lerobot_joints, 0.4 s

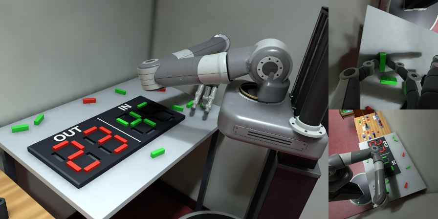R joints 0 111 -88 125 60 129 106, 243 -369 830, 1 6 -100, 10 99 6, 20, tips 0 -23 176, 30 125 157, 0 21 178, -30 124 157. Torso joints 801. Camera 154 883 1439, 20 -86 -48, -95 -28 11
{"j1.pos": -0.3, "j2.pos": 110.5, "j3.pos": -88.1, "j4.pos": 124.6, "j5.pos": 60.2, "j6.pos": 129.1, "j7.pos": 105.9, "grip.pos": 13, "thumb_x.pos": 0.0, "thumb_y.pos": -23.1, "thumb_z.pos": 175.8, "index_x.pos": 30.3, "index_y.pos": 124.7, "index_z.pos": 157.0, "middle_x.pos": 0.0, "middle_y.pos": 20.5, "middle_z.pos": 178.1, "ring_x.pos": -30.3, "ring_y.pos": 124.4, "ring_z.pos": 157.0, "t1.pos": 800.6}

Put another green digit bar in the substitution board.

{"j1.pos": -0.3, "j2.pos": 110.6, "j3.pos": -88.1, "j4.pos": 124.7, "j5.pos": 60.2, "j6.pos": 129.1, "j7.pos": 105.9, "grip.pos": 0, "thumb_x.pos": 0.0, "thumb_y.pos": -16.2, "thumb_z.pos": 175.9, "index_x.pos": 30.3, "index_y.pos": 124.0, "index_z.pos": 157.6, "middle_x.pos": 0.0, "middle_y.pos": 13.6, "middle_z.pos": 178.1, "ring_x.pos": -30.3, "ring_y.pos": 123.9, "ring_z.pos": 157.6, "t1.pos": 800.6}
